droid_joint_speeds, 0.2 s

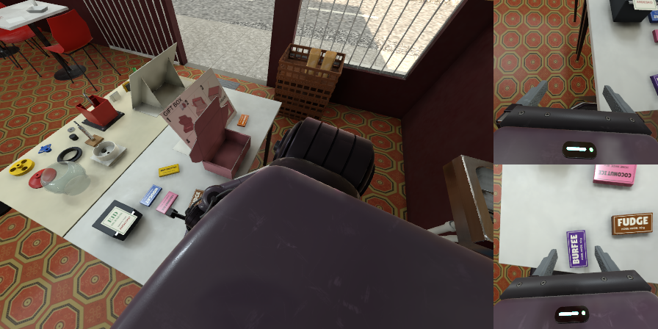R joints 2 42 -48 114 -31 -60 71, 349 -109 80, 32 11 -94, 32 -95 0, 73. L joints -18 60 -54 125 30 -48 48, 316 198 109, 57 -4 -82, -1 -100 3, 110. Torso joints 835. Base. Head -60 56. Camera 88 -61 793, 28 -48 -83, -87 -50 0

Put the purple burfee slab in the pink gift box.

[0.13, -0.05, -0.41, -0.44, 0.65, 0.28, -0.39, 0.34, 0.00, 0.00, 0.00, 0.00, 0.00, 0.00, 0.00, 0.00, 0.000, 0.000, 0.000, 0.00, 0.00, 0.00]
